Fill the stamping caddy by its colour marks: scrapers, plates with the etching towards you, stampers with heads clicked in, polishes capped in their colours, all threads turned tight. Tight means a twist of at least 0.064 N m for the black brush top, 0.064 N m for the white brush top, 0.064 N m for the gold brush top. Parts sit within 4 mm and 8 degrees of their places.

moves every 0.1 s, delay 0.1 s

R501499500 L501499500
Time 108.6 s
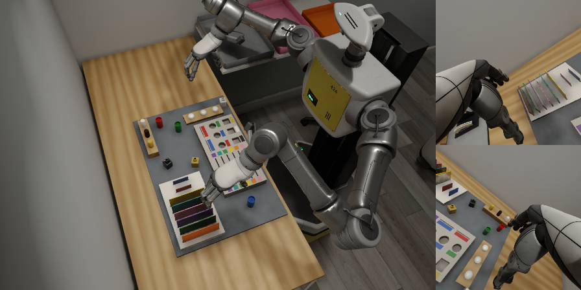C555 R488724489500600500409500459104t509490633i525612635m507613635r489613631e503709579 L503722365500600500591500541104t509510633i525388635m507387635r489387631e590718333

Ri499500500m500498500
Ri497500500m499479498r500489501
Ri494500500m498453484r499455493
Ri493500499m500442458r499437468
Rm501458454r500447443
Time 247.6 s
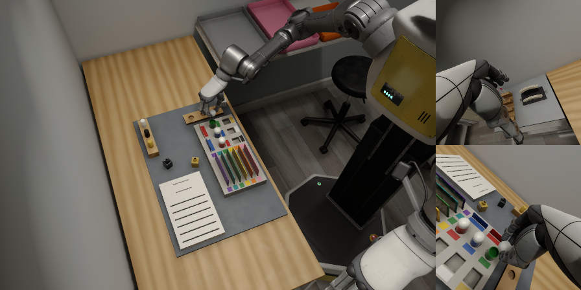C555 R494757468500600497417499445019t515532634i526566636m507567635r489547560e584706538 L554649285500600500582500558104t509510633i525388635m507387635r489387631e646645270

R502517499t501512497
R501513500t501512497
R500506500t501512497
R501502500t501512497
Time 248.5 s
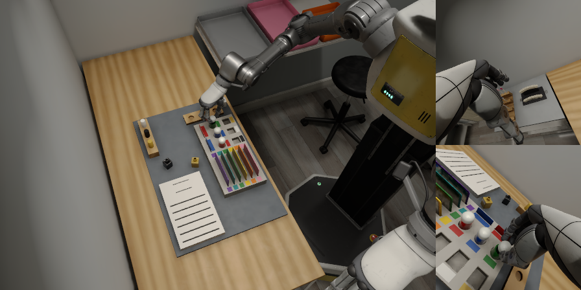C555 R494764467500600496417498444019t515531634i526566636m507568635r489547560e586710535 L554649285500600500582500558104t509510633i525388635m507387635r489387631e646645270

R502502499t500513497
R501501500t500513497
R501501500t500513497
R501502500t500513497m499495499
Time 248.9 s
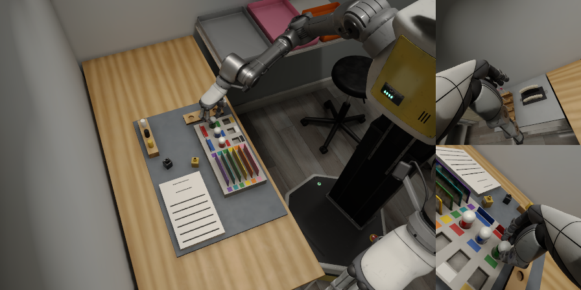C555 R494765467501600497417499444019t515531634i526566636m507568635r489547560e586710535 L554649285500600500582500558104t509510633i525388635m507387635r489387631e646645270

Rt500513497
Rt500513497
Rt500513496
Rt500513496
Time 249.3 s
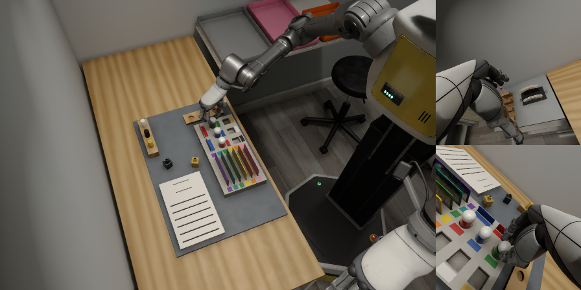C555 R494766467500600497417499444019t515531635i526566636m506567635r489547560e586711535 L554649285500600500582500558104t509510633i525388635m507387635r489387631e646645270

Rt501518494i499490497m500493497r500499501
R502501501t503534486i497482493m500485493r500499502
R502503501t506549473i495473488m499477488
R502506501t507551470i494471486m498475486r499500500
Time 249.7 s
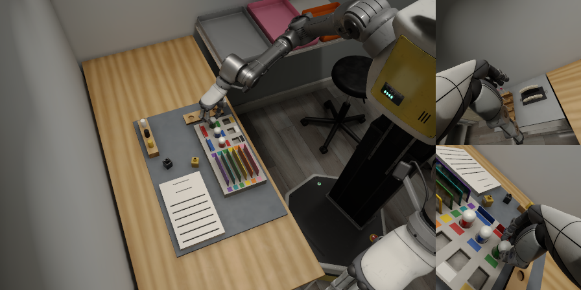C555 R494766467500600497417499444018t516533634i526566636m507567635r489546561e586711535 L554649285500600500582500558104t509510633i525388635m507387635r489387631e646645270

R501509501t507551470m498474486r500500499
R501513502t507551470
R502514502500500500500t507550470
R501512502t507550470i493471486
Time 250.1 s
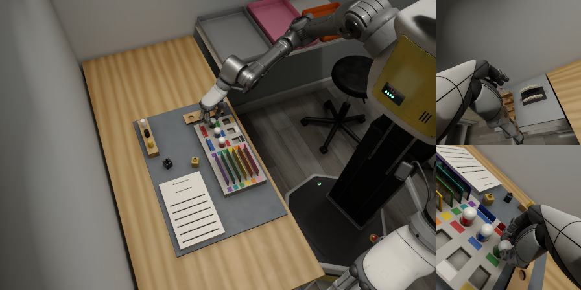C555 R494768467500600497417498444016t516534634i527566635m507567635r489546561e586711534 L555649285500600500582500558104t509510633i525388635m507387635r489387631e646645270

R501510502t508551470
R501506502t508551470
R501502501t508551470
R501499500t508551470
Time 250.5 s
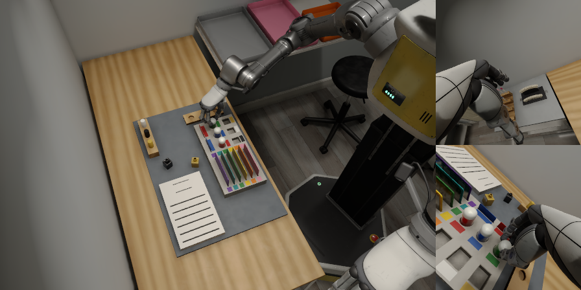C555 R494768467500600497417498444016t516534634i527566636m506567635r489546561e586711534 L555649285500600500582500558104t509510633i525388635m507387635r489387631e646645270

R501498500t508551470r500501499
R501498500t508551470
Rt508551470
Rt508551470
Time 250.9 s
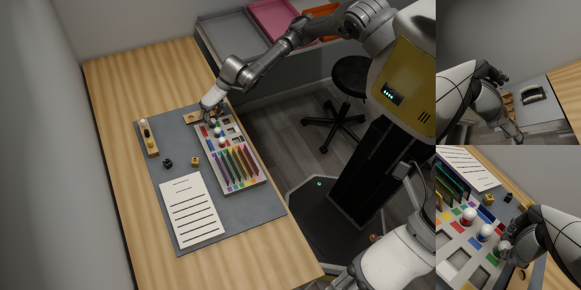C555 R494767467500600497417498444016t516534634i527566636m506567635r489547560e586711534 L554649285500600500582500558104t509510633i525388635m507387635r489387631e646645270

Rt508551470
Rt508551470
Rt508551470
Rt505540481i495478491m499480490
Rt501515496i498492498m500493497
Rt500499500i499500500m500501500
Ri499501500
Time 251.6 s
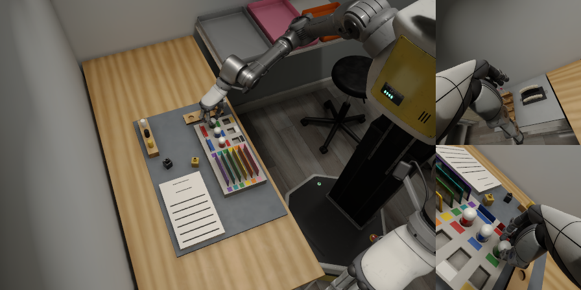C555 R494767467500600497417498444017t516532634i528565636m506567635r489547560e586711534 L554649285500600500582500558104t509510633i525388635m507387635r489387631e646645270

Ri500501500m500501500
Rt500501500i500501500m500501500
Rt500498500i499503500m500503500
Rt499495499i499507499m500507499r500498503
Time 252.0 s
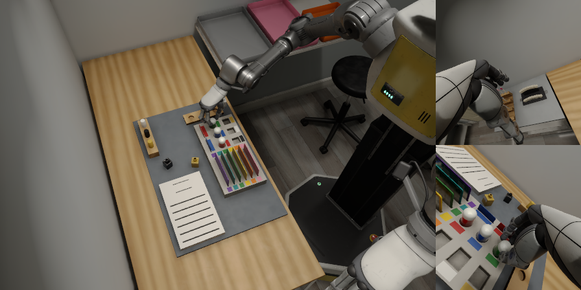C555 R494767467500600497417498444022t515531634i528568636m506569636r489547560e586711534 L554649285500600500582500558104t509510633i525388635m507387635r489387631e646645270

Rt499492500i498511499m501510500r500499505
Rt499491500i499511500m501511500r500499506
Rt499493500r500499506
Ri499503500m500502500r500499505
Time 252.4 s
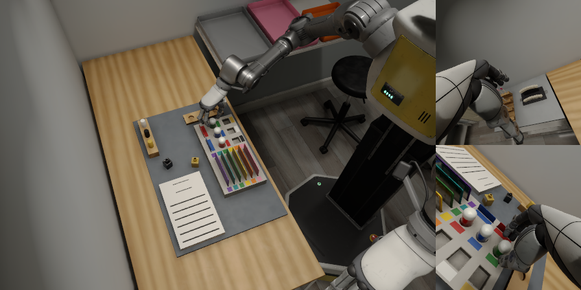C555 R494767467500600497417498444042t514522634i526580635m507581635r489546565e586711534 L554649285500600500582500558104t509510633i525388635m507387635r489387631e646645270

Rt500499500r500498504
Rr500499503
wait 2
R501500500
hold
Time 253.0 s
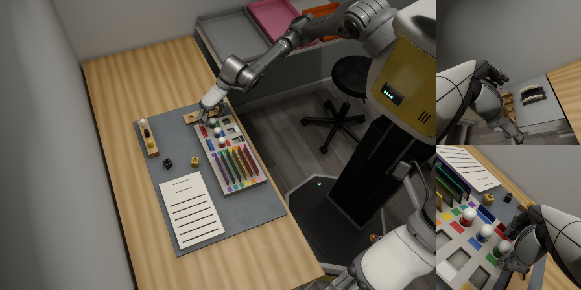C555 R494767467500600497417498444045t514520634i525581635m507581635r489544571e586711534 L554649285500600500582500558104t509510633i525388635m507387635r489387631e646645270

R501499500
R501495500
R501491500
R501485500
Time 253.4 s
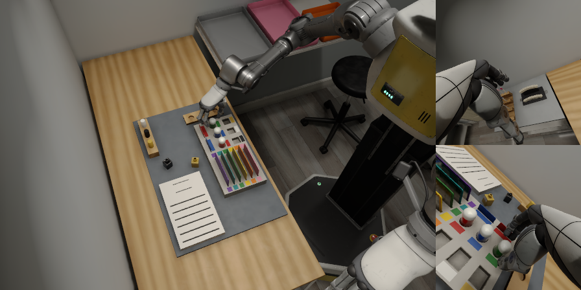C555 R494767467500600497417498444045t514520634i525581635m507581635r489544571e586711534 L554649285500600500582500558104t509510633i525388635m507387635r489387631e646645270

R501479499
R499476493
R496477486
R494487484
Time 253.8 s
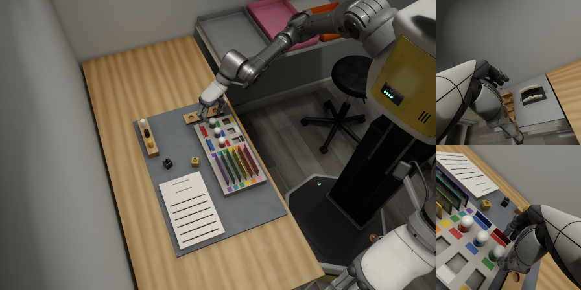C555 R494759466500600497417498444045t514520634i525581635m507581635r489544571e584708536 L554649286500600500582500558104t509510633i525388635m507387635r489387631e646645270

R495499485
R498503491
hold
hold
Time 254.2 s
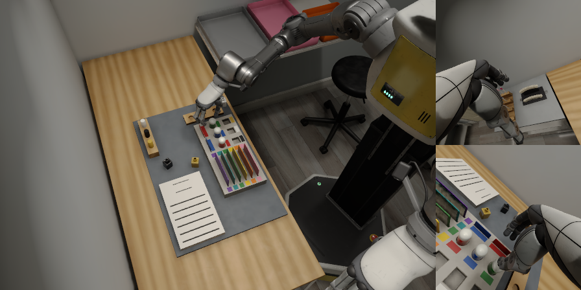C555 R491757460500600497417498444045t514520634i525581635m507581635r489544571e579710533 L554649285500600500582500558104t509510633i525388635m507387635r489387631e646645270

hold
hold
Rt500499501i500502501m500499500
Rt499493502i499509502m499491496
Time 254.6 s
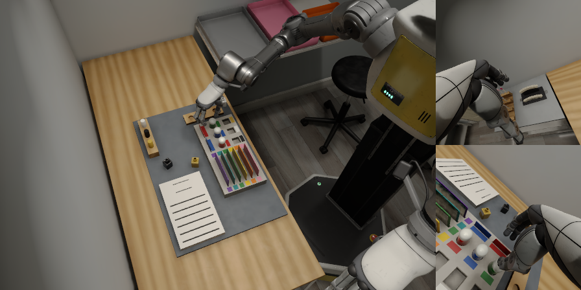C555 R491757460500600497417498444045t514520634i525581635m507581635r489544571e580710533 L554649286500600500582500558104t509510633i525388635m507387635r489387631e646645270

Rt497482502i495520502m498476478
Rt496475499i494525499m499468458
Rt496478497i493520497m501478453
Ri495511497m501490472
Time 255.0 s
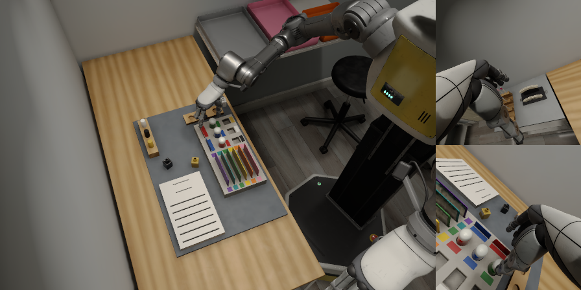C555 R491757460500600497417498444059t511503636i521602637m505556612r489544571e580710533 L554649285500600500582500558104t509510633i525388635m507387635r489387631e646645270

hold
Rm501500495
hold
Rm500501497
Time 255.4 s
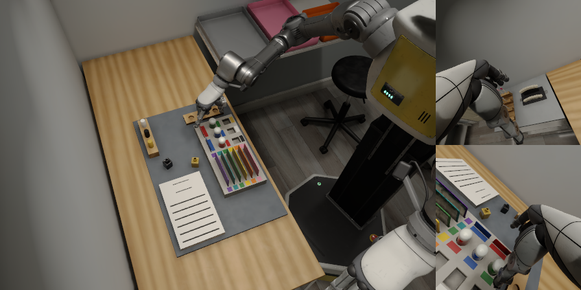C555 R491757460500600497417498444072t509491633i516612634m506546583r489544571e580710533 L554649285500600500582500558104t509510633i525388635m507387635r489387631e646645270

hold
hold
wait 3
R499499495500496500500t501503500i500495501
R497499488500491500500t501506500i500492501
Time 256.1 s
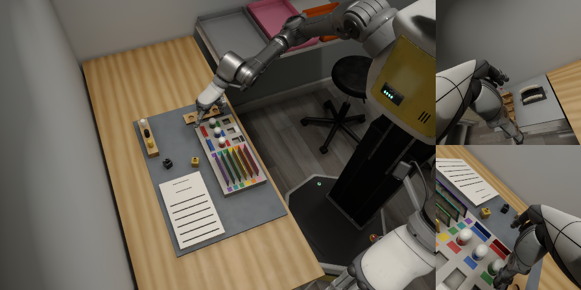C555 R491757460500600497417498444073t509490633i516612634m506547580r489544571e580710533 L554649285500600500582500558104t509510633i525388635m507387635r489387631e646645270

R492499476500483501500t502509501i500490501
R488499465500476501500t502510500i500490500
R484498455500468501500t502510500i500490500
R481498448500463501500t502511500i500489500
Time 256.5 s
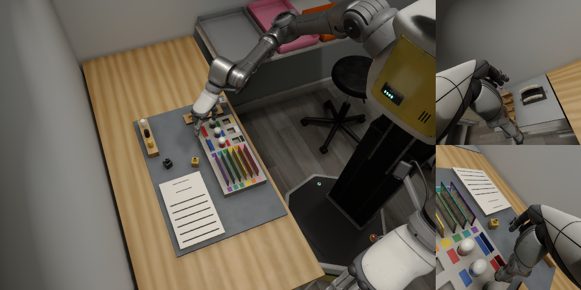C555 R487758448500600498437498422055t511502634i516599635m506547580r489544571e568705532 L554649285500600500582500558104t509510633i525388635m507387635r489387631e646645270

R481498449499463501500t502510500i500489500e441483464
R484499456499468501500t502511500i500489500
R490505467499476501500t502511500i500495500
R494512477499484501500t501503500i500495500
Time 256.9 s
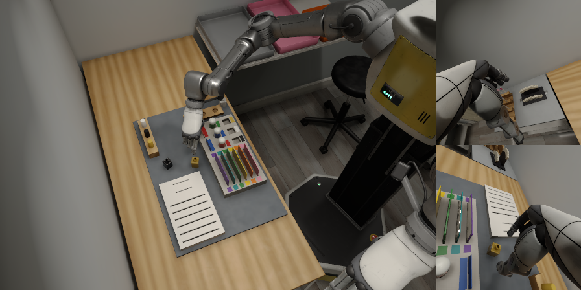C555 R478758429500600498482498402035t513515634i516585635m506547580r489544571e544698519 L554649285500600500582500558104t509510633i525388635m507387635r489387631e646645270

R498521488499491500500t500502500i500496500
R500526496
R501523499t500502500
R501514500t501503500
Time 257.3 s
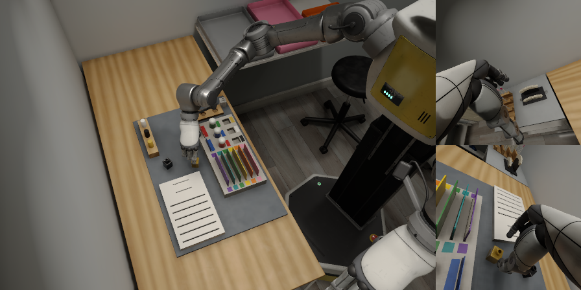C555 R477768424501600497493497400030t513518634i517581635m506547580r489544571e539701510 L554649285500600500582500558104t509510633i525388635m507387635r489387631e646645270

R501506500t500501500i500497499
Rt500506500i500492499m500500498r500500498
Rt500501500i499500500m501500500r500500501
Rt500504500i500498500r500499500
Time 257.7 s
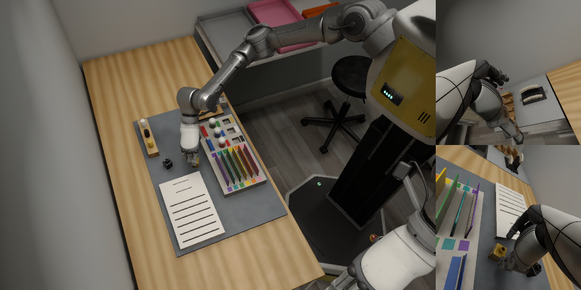C555 R477771424500600497493497400024t514522634i517577635m506547579r489544570e540703508 L554649285500600500582500558104t509510633i525388635m507387635r489387631e646645270

Rt500498500i500504500m500500501r500500501
Ri500502500
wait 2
R501504501t500501500
R501510502500499501500t501505500i500496500
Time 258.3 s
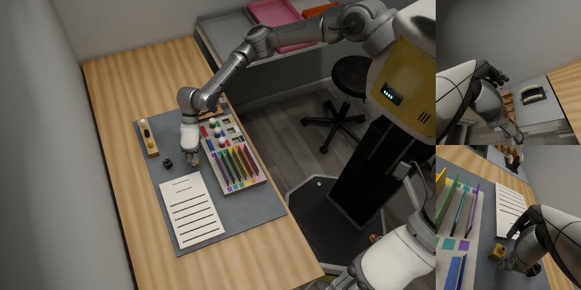C555 R477771424500600497493497400027t514521634i516580635m507547580r489544571e540703508 L554649285500600500582500558104t509510633i525388635m507387635r489387631e646645270

R502513501
R502512500i500496500
R501508500t501503500i500496500
R501504500
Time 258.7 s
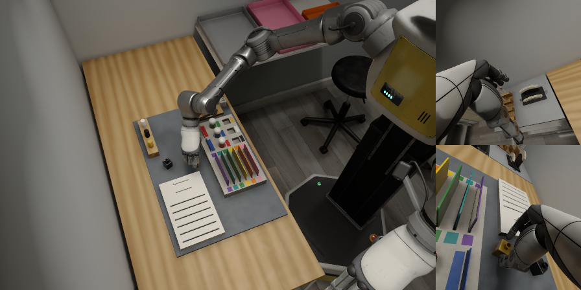C555 R477777425500600497494497400020t514525634i517577635m507547580r489544571e541705507 L554649285500600500582500558104t509510633i525388635m507387635r489387631e646645270

Rt501503500i500496500
Ri499496500
R501499500t500503500
R501498500i500496500
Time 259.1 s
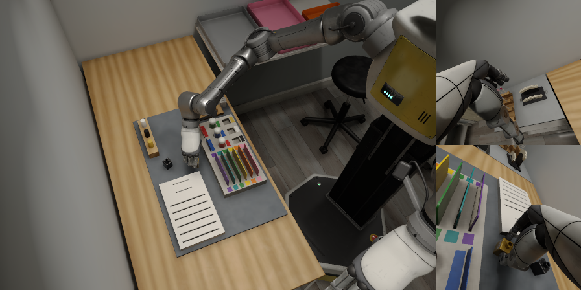C555 R477777425500600497494497400015t515528634i516572635m507547580r489544571e541706507 L554649285500600500582500558104t509510633i525388635m507387635r489387631e646645270

R501495500t500503500i500495500
R502489502t500499500i501499500
R506479507500498500500t500506499i501494498m500500499r500500499
R511470515500496500500t501513497i502488496m500500497r500500497
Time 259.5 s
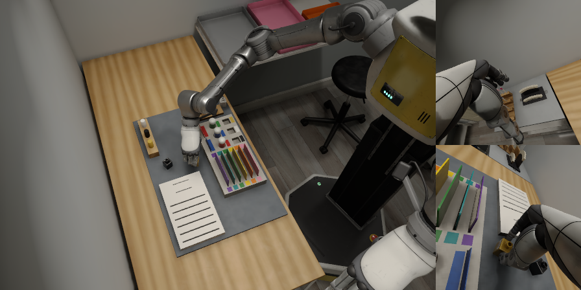C555 R477775425499600497494497400014t515528634i517571636m507547580r489544571e541705507 L554649285500600500582500558104t509510633i525388635m507387635r489387631e646645270

R519463529500494500500t502518495i502485495
R526461541499491500500t502517496m500500497r500500497
R532467550499488499500t501517496i502485496m500500497r500500497
R536476555500487499500t501516496m500500497r500500497
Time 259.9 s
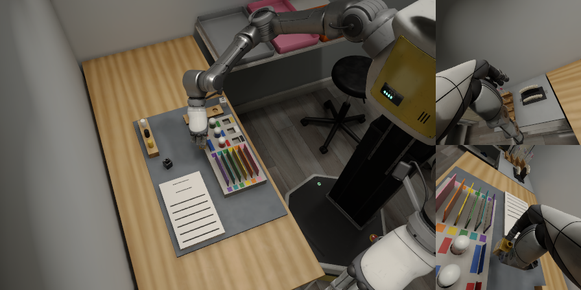C555 R486760438499600496505496400011t515530634i517569635m507547576r489544568e544695522 L554649285500600500582500558104t509510633i525388635m507387635r489387631e646645270

R537486557501487499500t501516495m500500497r500500497
R536494556501487498500t501516495i502484495m500500497r500501497
R532498550500488498500t501516495m500500497r500501497
R527499542500490499500t501515496m500500497r500501497
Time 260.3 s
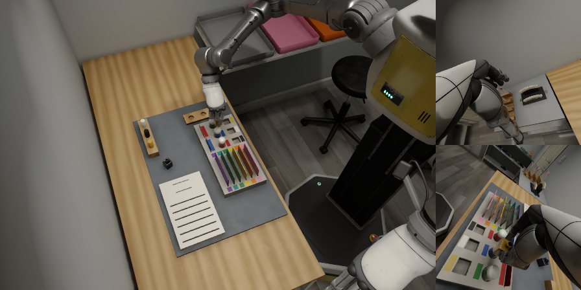C555 R501755462500600497523497403011t515531634i516569635m507547572r489544564e555681539 L554649286500600500582500558104t509510633i525388635m507387635r489387631e646645270

R520504529501492499500t501516496m500500497
R512510517501495499500t502516496m500501497r500501498
R506519508t502516495
R503524502t502516495r500502499
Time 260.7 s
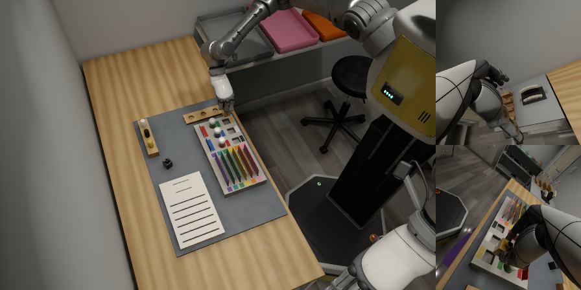C555 R508758472501600497532496405012t515531634i516569635m507548569r489545561e562676544 L554649286500600500582500558104t509510633i525388635m507387635r489387631e646645270

R501521500t502516495
R502514500t502516496
R502506500t502516496
Rt502516496
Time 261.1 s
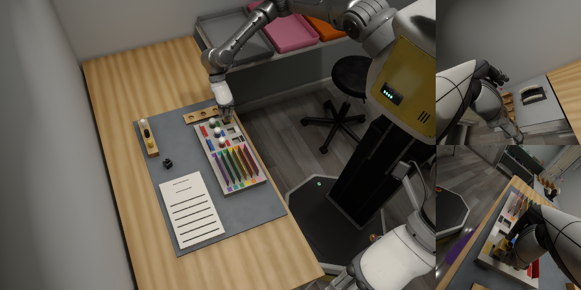C555 R508766473502600497533496406012t515531634i516569635m507548568r489547560e562682542 L554649286500600500582500558104t509510633i525388635m507387635r489387631e646645270

Rt502516495
Rt502516495
R501499500t502516495
R501501500t502516495
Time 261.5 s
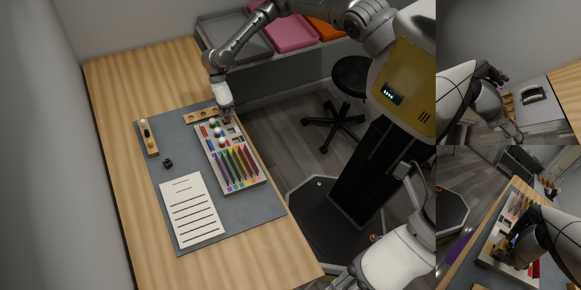C555 R508766473501600497532497405012t515531634i516569635m507548568r489547560e562683542 L554649285500600500582500558104t509510633i525388635m507387635r489387631e646645270

R501503500499499500500t502516496
R501504501t502516496
R501505501t502516496
R502505500t502516495
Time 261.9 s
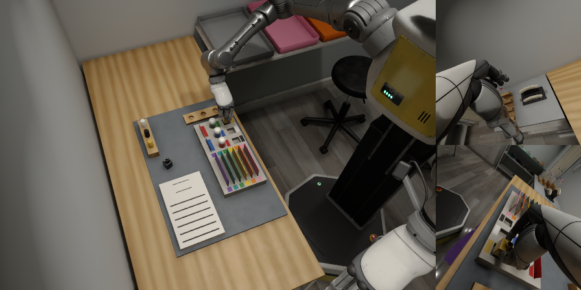C555 R508768473502600496533496406012t515531634i516569635m507548568r489547560e562684542 L554649286500600500582500558104t509510633i525388635m507387635r489387631e646645270

R502505499t502516495
R501504499t502516495
R501503500t502516496
Rt502516496
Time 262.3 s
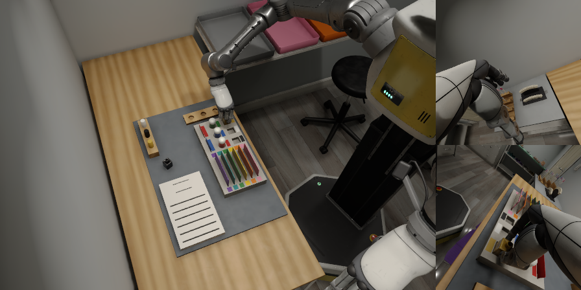C555 R508771473502600496533496406012t515531634i516569635m507548568r489547560e562686541 L554649286500600500582500558104t509510633i525388635m507387635r489387631e646645270

Rt502516496
Rt502516495
Rt502516495
R501499500t501512497i502488497
R501502500t500504499i500496499
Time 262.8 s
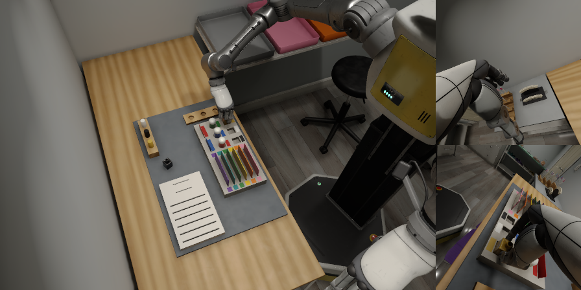C555 R508771473502600496533496406012t515531634i516569635m507548568r489547560e562686541 L554649286500600500582500558104t509510633i525388635m507387635r489387631e646645270

R501504499t500499500i500501500
R502504499
R502503500t500499500
Ri500501500
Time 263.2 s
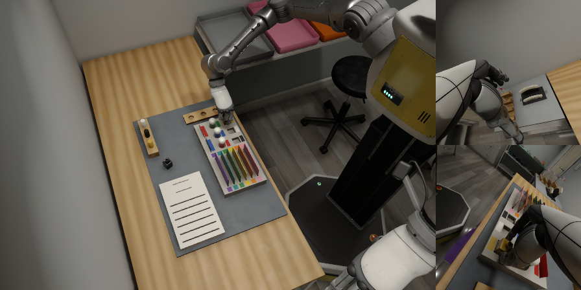C555 R508773473502600496533496406014t515529634i516571635m507548568r489547560e562688540 L554649286500600500582500558104t509510633i525388635m507387635r489387631e646645270

Rt500497500i500503500
R501496500t499494500i500507500m500500502r500498503
R501491500t499492500i500508500m500499507r500497507
R501484502m500498508r500497507
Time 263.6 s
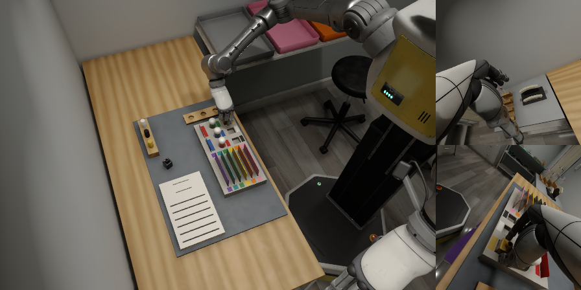C555 R508773473502600496533496406019t515526634i516575635m507548568r489547561e563688540 L554649286500600500582500558104t509510633i525388635m507387635r489387631e646645270

R501478505500501500500m500499508r500499506
R500476513500502500500t500499500m500500505r500500504
R499479521500503500500m500501503r500500503
R497486532500505500500m500500502
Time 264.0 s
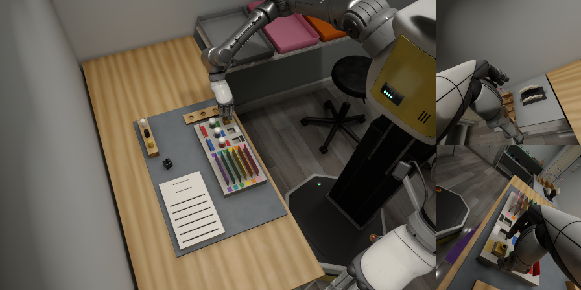C555 R508765475501600496532496405027t514521634i516580635m507547578r489544569e564682543 L554649285500600500582500558104t509510633i525388635m507387635r489387631e646645270

R496494541500507500500r500500501e511485511
R496498543500507500500
R496499540501506500500
R498501532501505500500
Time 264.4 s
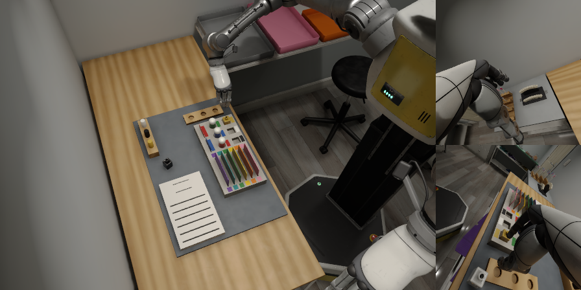C555 R506762491501600496523496403027t514520634i516581635m507547580r489544571e569675548 L554649286500600500582500558104t509510633i525388635m507387635r489387631e646645270

R499504523501504500500
R500512512
R500519505
R501519501
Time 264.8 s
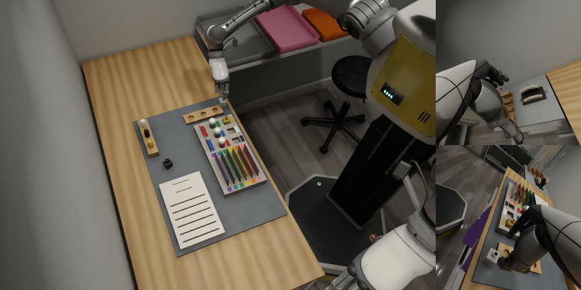C555 R505764502501600496518496402027t514520634i516581635m507547580r489544571e571676549 L554649286500600500582500558104t509510633i525388635m507387635r489387631e646645270

R501513500
R501506500
hold
hold
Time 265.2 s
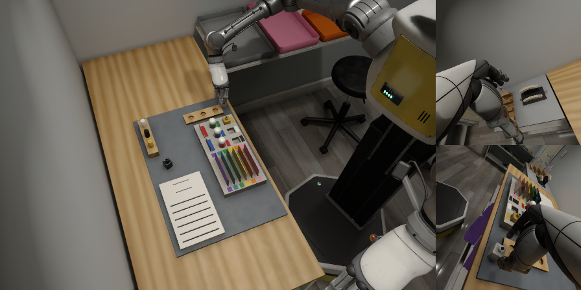C555 R505771502501600497518496402027t514520634i516581635m507547580r489544571e571681547 L554649286500600500582500558104t509510633i525388635m507387635r489387631e646645270

hold
R502504501500502500500t500501500i500498500
R503509502500503500500t501505500i500495500
R503512501i500495500
